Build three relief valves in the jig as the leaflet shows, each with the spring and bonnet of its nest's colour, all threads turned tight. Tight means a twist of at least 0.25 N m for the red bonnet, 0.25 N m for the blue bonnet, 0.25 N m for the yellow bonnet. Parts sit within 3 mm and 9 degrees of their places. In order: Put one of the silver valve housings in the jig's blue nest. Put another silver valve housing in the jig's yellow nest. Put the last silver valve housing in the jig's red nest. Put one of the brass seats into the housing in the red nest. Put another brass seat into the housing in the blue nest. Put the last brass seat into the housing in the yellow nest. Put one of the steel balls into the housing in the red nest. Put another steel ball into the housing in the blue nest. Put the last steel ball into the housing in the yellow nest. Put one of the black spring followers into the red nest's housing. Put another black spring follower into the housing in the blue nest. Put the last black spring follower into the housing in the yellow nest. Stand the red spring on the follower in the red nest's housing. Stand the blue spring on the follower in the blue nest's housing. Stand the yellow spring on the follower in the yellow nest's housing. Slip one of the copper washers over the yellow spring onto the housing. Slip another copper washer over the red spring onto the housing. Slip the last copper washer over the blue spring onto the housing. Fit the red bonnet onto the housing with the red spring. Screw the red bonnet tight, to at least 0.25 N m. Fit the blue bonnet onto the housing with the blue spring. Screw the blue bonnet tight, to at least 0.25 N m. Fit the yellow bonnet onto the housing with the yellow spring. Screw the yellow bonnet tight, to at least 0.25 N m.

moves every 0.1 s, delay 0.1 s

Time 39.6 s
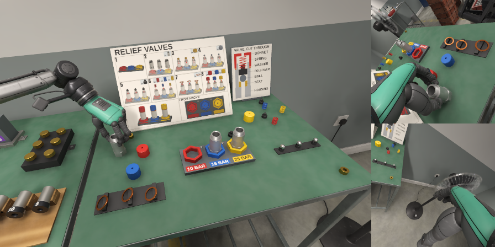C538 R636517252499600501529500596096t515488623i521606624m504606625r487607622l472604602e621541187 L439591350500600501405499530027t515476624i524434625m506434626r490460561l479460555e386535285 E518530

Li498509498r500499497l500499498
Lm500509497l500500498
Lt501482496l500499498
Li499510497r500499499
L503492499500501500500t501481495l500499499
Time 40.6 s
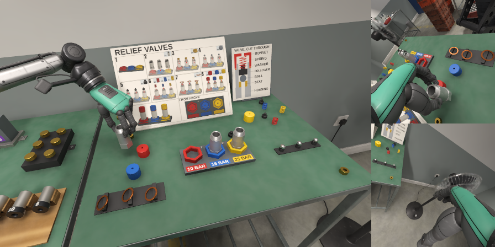C538 R636517252499600501529500596096t515488623i521606624m504606625r487607622l472604602e621541188 L449580349500600501409499541027t515476624i524434625m507434626r490457556l478458551e389533288 E518530

L551493492500507500500
L552498492500507500500
L552501493500508500500
L552503493500508499500e529497521
L548505493500508499500e530496519
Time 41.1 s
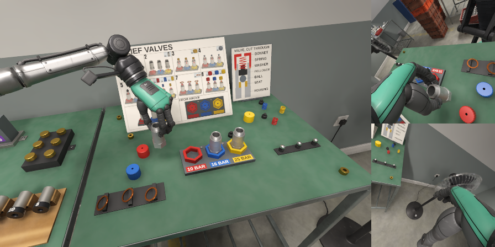C538 R637518252499600500529500596096t515488623i521606624m504606625r487607622l472604602e621541187 L478578345499600501416499554027t515476624i524434625m507434626r490457556l478458551e401531299 E518530

L543506494501507500500
L537506494501507500500
L529508495500508499500
L519505497500506499500
L508502498
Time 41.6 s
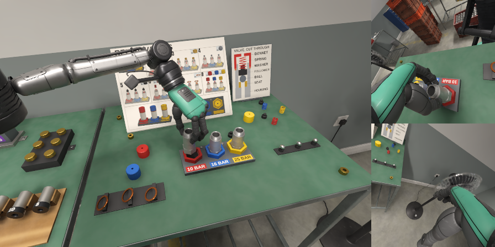C538 R637518252499600501529500596096t515488623i521606624m504606625r487607622l472604602e620542188 L498582342500600501424499565027t515476624i524434625m507434626r490457556l478458551e417531308 E518530

hold
L499499500
hold
L500501500500499500500
L500503500501497499500
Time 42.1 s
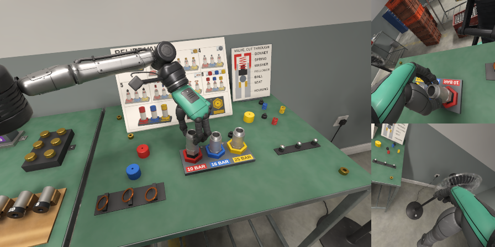C538 R637518252499600501529500596096t515488623i521606624m504606625r487607622l472604602e621542187 L499582342500600501425499566027t515476624i524434625m507434626r490457556l478458551e418531309 E518530

L499504500501496499500
L499504499
L500504499
L500505500
L500506500
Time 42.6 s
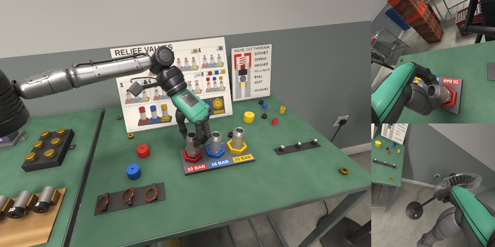C538 R637518252499600501529500596096t515488623i521606624m504606625r487607622l472604602e621541187 L499585342501600502422499563027t515476624i524434625m507434626r490457556l478458551e417532308 E518530

L500508499e501501501
L500507499e500499500
L500504500
L500501500
hold
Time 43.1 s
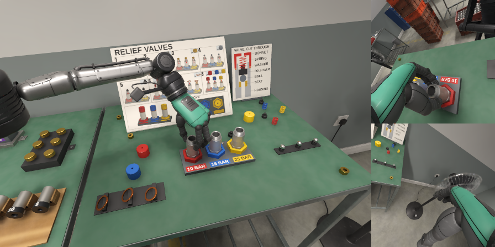C538 R636517252499600501529500596096t515488623i521606624m504606625r487607622l472604602e621541187 L499588342501600502422499563027t515476624i524434625m507434626r490457556l478458551e417532308 E518530

hold
Lt501489498i499506499m500505498
L500498500t500499500i500501500m500501500
Lt500501500i500499500m500499500
Lt500501500i500498500m500498500
Lt500501500i500498500m500498500
Lt500502500i500497500m500497500
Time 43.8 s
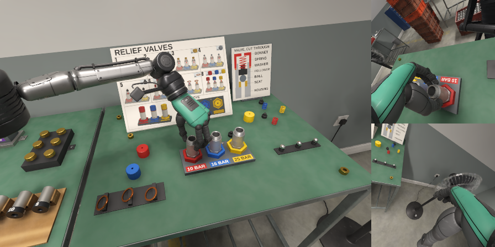C538 R636517252499600501529500596096t515488623i521606624m504606625r487607622l472604602e621541187 L499588342501600502422499563032t515478625i525432626m507431626r490457556l478458551e417533308 E518530

Lt500508500i500491500m500491500r500502504l500501503
Li499491500m500491500r500501503
Lt500504499m500494499r500502507l501502506
Lr500500504l500501503
L500499499t500499500r500500504l500500503
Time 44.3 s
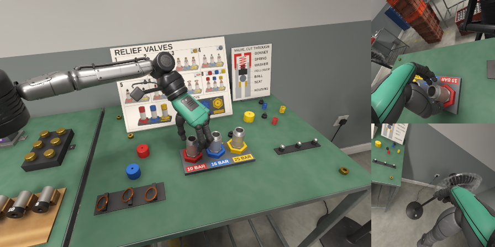C538 R636517252499600501529500596096t515488623i521606624m504606625r487607622l472604602e620541187 L499588342501600502422499563048t515485624i524422626m507422625r490459561l478460556e417532308 E518530

L500492499r500500502l500500502
L500485500r500500502
L500481500
L500482500r500501501l501500501
L499489500r500501501
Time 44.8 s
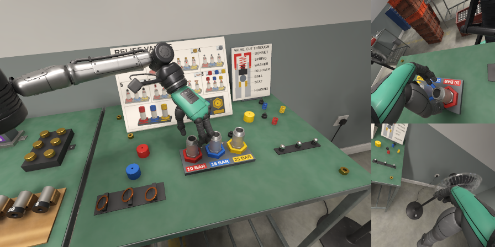C538 R636517252499600501529500596096t515488623i521606624m504606625r487607622l472604602e621541187 L499582342501600502422499563048t515485624i524422626m507422625r490459564l478460558e417531308 E518530

hold
Lr500500501l500501501
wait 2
Lt500503501i499496501m499504498
Lt500511501i497487501m498520488
Lt500520500i495479499m499532468
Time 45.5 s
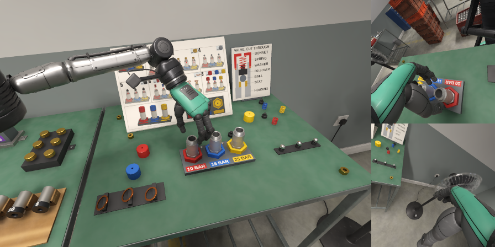C538 R636517252499600501529500596096t515488623i521606624m504606625r487607622l472604602e620541187 L499580342501600502422499563048t515485625i523421626m506423625r490459566l478461560e417530308 E518530

Lt500523498i494478497m500526459
Li494486497m501513468
Li497494498m501503482
Lm501501492
hold
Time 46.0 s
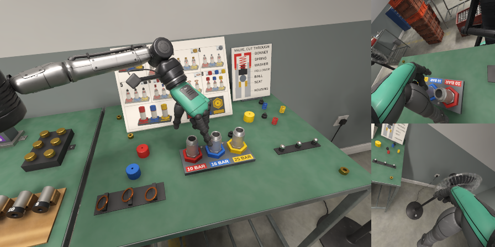C538 R636517252499600501529500596096t515488623i521606624m504606625r487607622l472604602e621541187 L499580342501600502422499563071t515511623i515395624m506456578r490459566l478461560e417530308 E518530

hold
L493489504500497500500t500498501i499503501
L483481509500494500500t500493501i499508501
L470488515500493500500t501488501i500512500e484494492
L459503520500493500500t500487501i500510497e481500491
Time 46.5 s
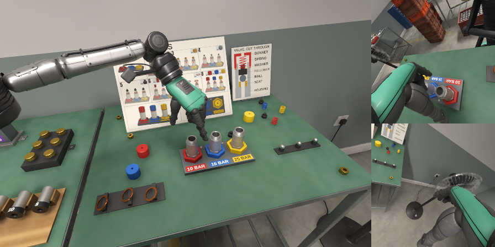C538 R636518252499600501529500596096t515488623i521606624m504606625r487607622l472604602e620541187 L495576344501600502419499559066t515510624i515401626m507457574r490459566l478461560e414529307 E518530

L454513523500493500500i500509490e481506491
L454520523499494500500t500496497i501511484e484510492
L456522523499494500500t500493492i501511486e488509493
L456525521500493501500t501489483i502510492e489509493
L457525521500493501500t500490485i500503498e492509494
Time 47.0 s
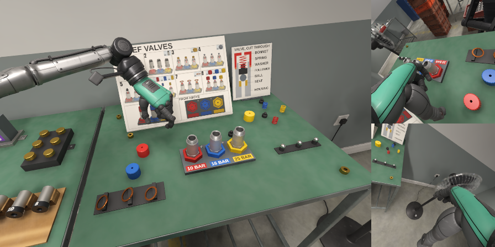C539 R636517252499600501529500596096t515488623i521606624m504606625r487607622l472604602e621541187 L472583355501600501413500548039t515493622i516422610m507457574r490459566l478461560e405532302 E518530

L458527520500493500500t500490490i500503500e495510497
L461526519500493500500t500497499i500502499e498509499
L465523518500493501500t500499501i501506498m500500498r500500499l501499499
L472519514500494501500t501497499i501502500m499500500r500501500l501500500
L479515510501494500500t500499498i500501501
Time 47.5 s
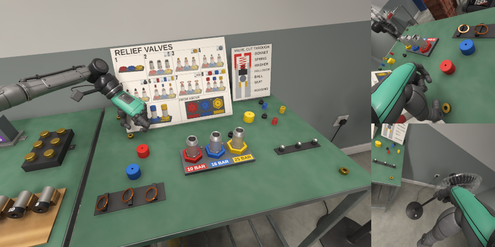C538 R637518252499600501529500596096t515488623i521606624m504606625r487607622l472604602e621541187 L450597366500600501407500536024t516482608i517429607m507457574r490459566l478461560e403537301 E518530

L489508506501496500500t501498498m500500501r500500501
L496502502t500500499i500502499
L500500500t501494499i501506498m500500498r500499498l500499498
Lt500499500i500501500m500499500r500500499l500499500
L500500500t500499500i499497501m500500501
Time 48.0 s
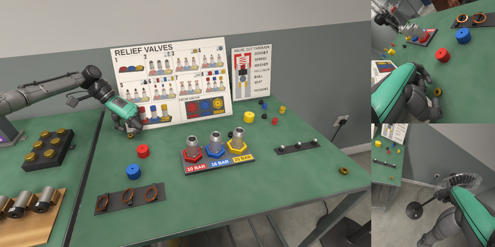C538 R637518252499600501529500596096t515488623i521606624m504606625r487607622l472604602e621541187 L444601369500600501405500531019t517478606i517432607m506457574r490460566l479461559e403539301 E518530

L500503500i499496501m500500501r500500501l500500501
L499507500500499501500
L499512500
L500516499
L500512500
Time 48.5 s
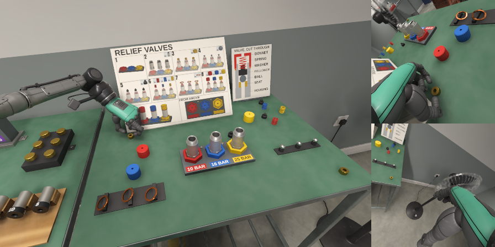C538 R637518252499600501529500596096t515488623i521606624m504606625r487607622l472604602e621542188 L444604370499600501405499530019t517477606i517429608m506457574r490460566l478460560e404540301 E518530

L500506500
hold
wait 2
L500499500t501495500i501504501
L500496500
Li500505500
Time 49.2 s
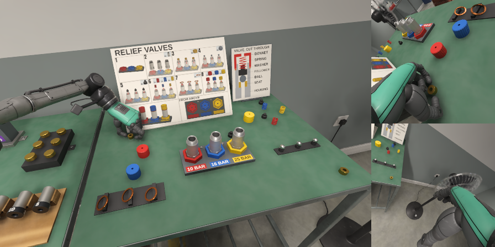C538 R637518252499600501529500596096t515488623i521606624m504606625r487607622l472604602e620542188 L444608370500600501405499530017t517476606i517430607m506457574r490460566l478460560e404542301 E518530

Lt500498500i500505500
Li500505500
Lt500498500i501505500
Lt500497500i501505500
Li500501500
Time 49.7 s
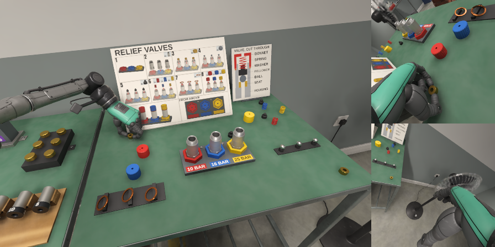C538 R637518252499600501529500596096t515488623i521606624m504606625r487607622l472604602e620541187 L444607370499600501405499530009t517471606i518438608m506457574r490460566l478460560e404541301 E518530

Lt500499499i500502498l500500499
Lt500498498i500504497m500500497r500500497l500500497
Ll501500497
Lt501497499i501505499m500500497r500500497
Lm500500497r500500497l501499498
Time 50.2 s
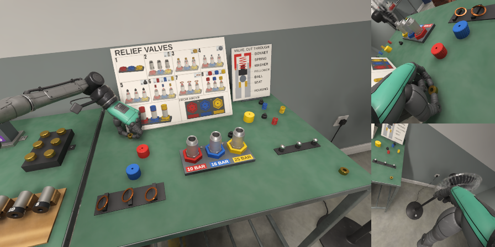C538 R637518252499600501529500596096t515488623i521606624m504606625r487607622l472604602e621541187 L444607370499600501405499530007t517470606i518439608m506457572r490460564l478460557e404541301 E518530

Li501505498m500500497l500500498
Lm500500497r500500497l500500498
Lt499498499m500500497r500500497l500500498
L500499500
L500495500t499499499i501504498m500499498r500499498l500499498
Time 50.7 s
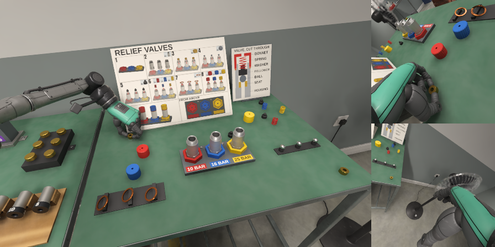C538 R637518252499600501529500596096t515488623i521606624m504606625r487607622l472604602e621541187 L444607370499600501405499530006t519469606i518439608m506457567r490460560l479460554e404541301 E518530

L501490499t499500499i500503498m500499499r500498500l500499500
L508484495m500500501l500500501
L518479491r500500502e494489498
L528477487m500500502e494487497
L536478483e495490497
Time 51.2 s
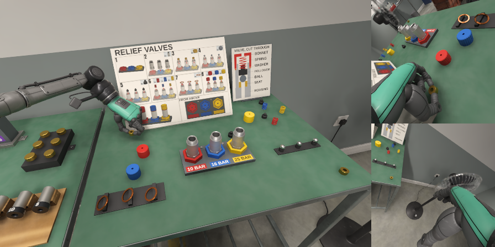C538 R637517252499600500529500596096t515488623i521606624m504606625r487607622l472604602e621541187 L448600368499600501405499530007t518470606i518439608m506456566r490458559l478459554e402538300 E518530

L541479480e497492498
L543479479e500492500
L544481478e502492501
L545483478e506492504
L545484478
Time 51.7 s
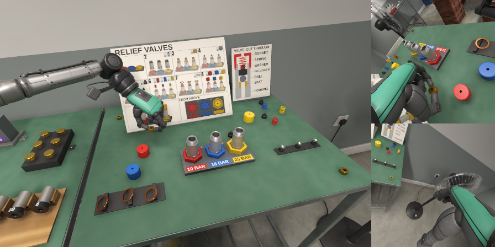C538 R637518252499600501529500596096t515488623i521606624m504606625r487607622l472604602e621541188 L470589357499600501405499530007t518470606i518439608m506456568r490459560l478460554e401533299 E518530

L544485479
L541488480
L537491482
L530497485e512494507
L523501489
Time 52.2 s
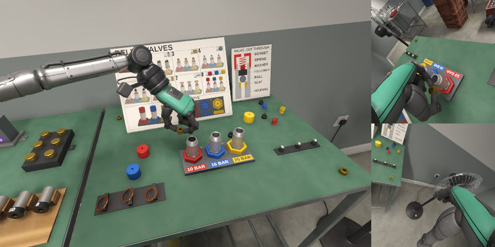C538 R637518252499600500529500596096t515488623i521606624m504606625r487607622l472604602e620542188 L493582346499600501405499530007t518470606i518439608m506456568r490459560l478460554e407531303 E518530

L512502494
hold
hold
Li501504499
hold
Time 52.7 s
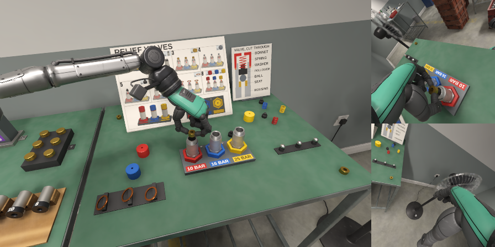C538 R636517252499600501529500596096t515488623i521606624m504606625r487607622l472604602e621541187 L499582343499600501405499530007t518470606i518439608m506456568r490459560l478460554e410529304 E518530

Lt500498499
L500501500
L500503500m500500499r500500499
L500504500
L500504500i500504497
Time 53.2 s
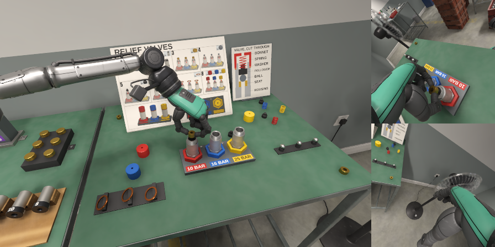C538 R636517252499600501529500596096t515488623i521606624m504606625r487607622l472604602e621541187 L499583343500600501405499530007t518469606i518439609m506456567r490459560l478460554e409529304 E518530

L500504500
L500505500r500499499l501500499
L500504500m500500499
Li501504498
Lt499500500m500500501r499500501l500500501
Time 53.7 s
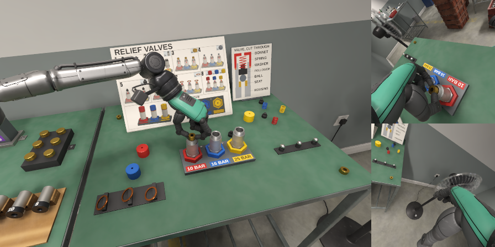C538 R636517252499600501529500596096t515488623i521606624m504606625r487607622l472604602e621541187 L499586343500600501405499530007t518469606i518439608m506456566r490458559l479460553e410530305 E518530

L500500499
hold
Lt500499499i500502499
Li500500501m500500499r501500499l500500499
Lt501501500i500499500
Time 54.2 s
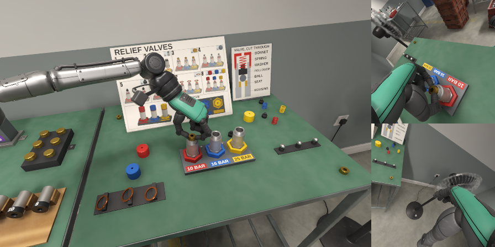C538 R636517252499600501529500596096t515488623i521606624m504606625r487607622l472604602e621541187 L499586343500600501405499530007t517470607i518439608m506456567r490458560l478460554e410530304 E518530

Lt500502500i500498500
Lt500503500i500497499
Lt500503500i500497500
Lt500501500i500497500m500500502r500500502l501500501
Li499498500m500501504r499500503l500500502
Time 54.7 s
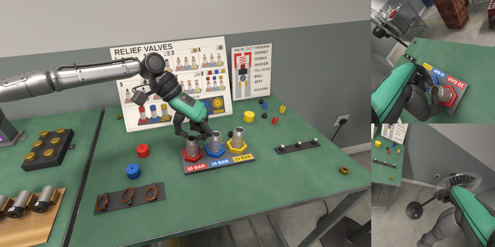C538 R636517252499600501529500596096t515488623i521606624m504606625r487607622l472604602e621541187 L499586343500600501405499530012t518473606i518435608m506456566r491458559l478460553e410530304 E518530

Lm500500505r499500504
Lm500500505l500500502
Lr500500502
Lm500500502r500500502l500500502
hold
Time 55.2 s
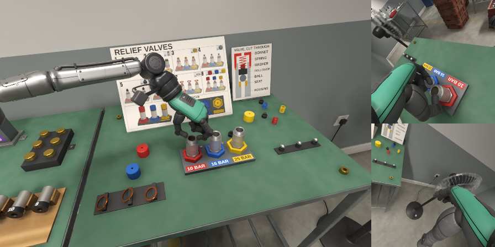C538 R636517252499600501529500596096t515488623i521606624m504606625r487607622l472604602e621541187 L499586343500600501405499530013t518473606i517433608m506456573r490458564l478460557e410530304 E518530

L499496500t499504500i500496500m500500501l500500502
L497488501r500501501
L494485503500498500500
L490487504500496500500r500501501l501501501
L484491505499495499500
L479495507499494499500
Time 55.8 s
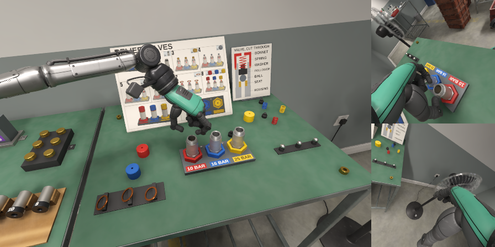C538 R636517252499600501529500596096t515488623i521606624m504606625r487607622l472604602e620541187 L497581344500600501404499527019t517477606i517429608m506456574r490459565l478460559e408529303 E518530

L471499510499491499500e481499487
L463501514499487499500
L456503516499485498500
L452506517499485498500
L451507518499484498500
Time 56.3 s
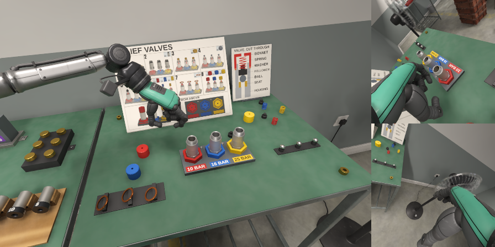C538 R637518252499600501529500596096t515488623i521606624m504606625r487607622l472604602e620541188 L479580350503600499400503508019t517477606i517429608m506456574r490460566l479461559e396531295 E518530

L451508518499484498500
L452508517500484498500
L452509518500483499500
L452509518500483499500
L452509519500484498500
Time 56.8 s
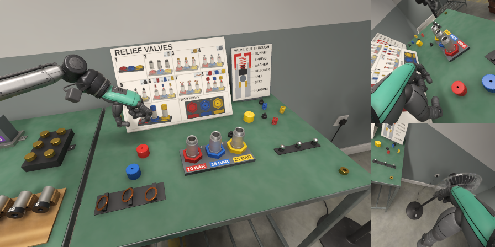C538 R637518252499600501529500596096t515488623i521606624m504606625r487607622l472604602e621541188 L453585360507600499403507477019t517477606i517429608m506456574r490460566l479461559e386535284 E518530

L454510520500484498500
L455511521500483499500e495499494
L459510521500483500500
L467508521500485500500
L475509519500487500500
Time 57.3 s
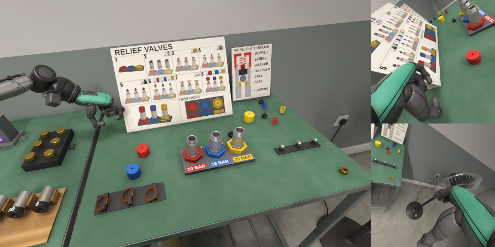C538 R636517252499600501529500596096t515488623i521606624m504606625r487607622l472604602e621541187 L428590371510599502415510448019t517477606i517429608m506456574r490460566l479461559e382535279 E518530

L482508519500489501500
L487508520500490502500
L493508521500490502500
L498509522500490502500
L502509523500490503500
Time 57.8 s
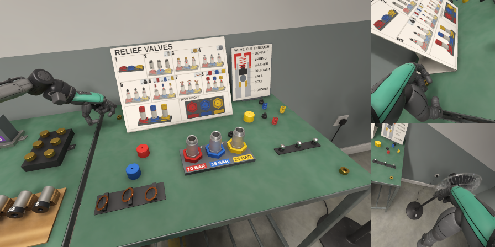C538 R636517252499600501529500596096t515488623i521606624m504606625r487607622l472604602e621541187 L418595382509600503428508431019t517477606i517429608m506456574r490460566l479461559e386536284 E518530

L506508524499490504500
L510508524499491504500
L511508523499491504500e521497522
L511506522499492503500
L509503516500494502500
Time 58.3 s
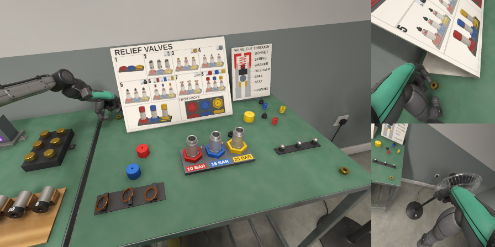C538 R636517252499600501529500596096t515488623i521606624m504606625r487607622l472604602e621541187 L421600395502600501442502419019t517477606i517429608m506456574r490460566l479461559e395536294 E518530

hold
L500500501500500501500
hold
L500500499500500500500
hold
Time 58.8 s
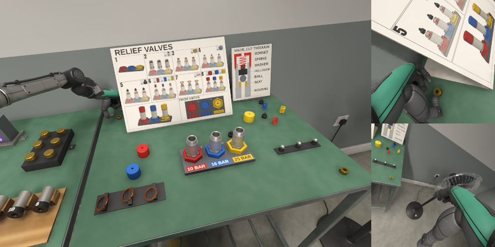C538 R636517252499600501529500596096t515488623i521606624m504606625r487607622l472604602e621541188 L424601399500600501446501416019t517477606i517429608m506456574r490460566l479461559e400536298 E518530

hold
L500503500
L499506500
L500509500
L500511500
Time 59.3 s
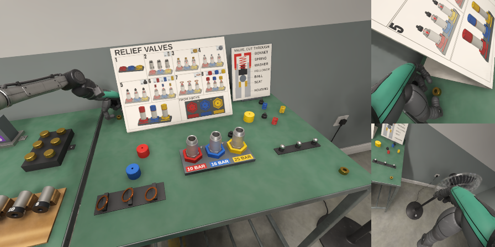C538 R636517252499600501529500596096t515488623i521606624m504606625r487607622l472604602e621541188 L424602399500600501446501416019t517477606i517429608m506456574r490460566l479461559e400537298 E518530

L500508500
L500504500
L500501500
hold
hold
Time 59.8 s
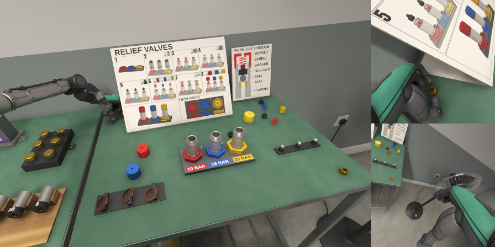C538 R636517252499600501529500596096t515488623i521606624m504606625r487607622l472604602e621541187 L424606399500600501446501416019t517477606i517429608m506456574r490460566l479461559e400538299 E518530

L500500500t500495500i500505500
L500501500
Li500505500
Li501505500
Lt501499500i501505500
Lt501498500i501505500
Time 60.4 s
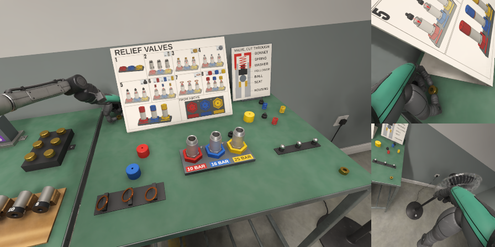C538 R636517252499600501529500596096t515488623i521606624m504606625r487607622l472604602e621541187 L424606399500600501446501416010t517472606i518436608m506456574r490460566l479461559e400539299 E518530

Lt500497500i500505500
Lt500498500i500501500
Lt500499498i500502498m500500499
L499500500t501497498i501504497m500500497r500500497l500500497
hold
